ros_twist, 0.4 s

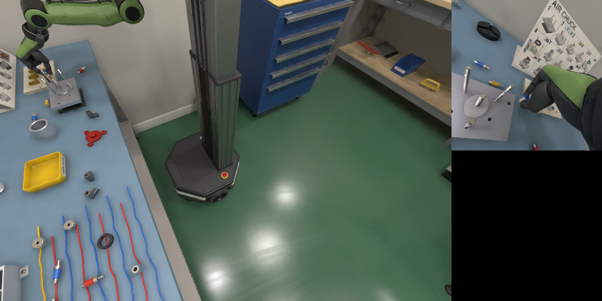R 499 -277 945, 0 -8 -100, 97 -24 2, 1, tips 15 36 124, 16 59 125, 6 45 63, -10 43 56. Base. Camera 223 664 1417, -29 -47 -83, -87 50 2

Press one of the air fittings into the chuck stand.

twist: {linear: {x: -0.013, y: 0.035, z: -0.017}, angular: {x: 0.01, y: -0.03, z: 0.10}}
gripper: {position: 0.000}
thumb: {thumb_x: 0.000, thumb_y: 0.000, thumb_z: 0.000}
index: {index_x: 0.000, index_y: 0.000, index_z: 0.000}
middle: {middle_x: 0.000, middle_y: 0.000, middle_z: 0.000}
ring: {ring_x: 0.000, ring_y: 0.000, ring_z: 0.000}
cmd_vel: {linear: {x: 0.000, y: 0.000}, angular: {z: 0.000}}
